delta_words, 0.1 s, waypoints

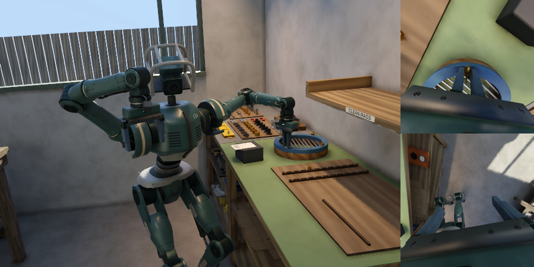R -197 308 980, 0 100 0, -80 0 -60, 110. L 408 545 1568, 0 100 -1, -51 1 86, 15. Base. Camera 623, -2 28 96, 100 7 0

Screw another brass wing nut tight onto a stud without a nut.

R right 0 L up 1 away 1 ccw 16 open 31 B500500500
